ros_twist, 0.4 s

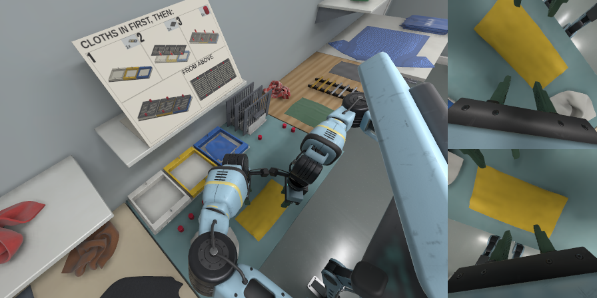R 403 -51 90, 15 10 -98, 55 -84 0, 47. L 514 33 90, -17 -9 -98, -55 83 2, 47. Base. Camera 279 320 821, 50 -42 -76, -72 -69 -9

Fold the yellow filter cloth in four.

right_twist: {linear: {x: -0.002, y: 0.045, z: -0.029}, angular: {x: 0.00, y: -0.03, z: -0.63}}
right_gripper: {position: 0.047}
left_twist: {linear: {x: -0.015, y: -0.043, z: -0.029}, angular: {x: -0.03, y: 0.04, z: -0.63}}
left_gripper: {position: 0.047}
cmd_vel: {linear: {x: 0.000, y: 0.000}, angular: {z: 0.000}}
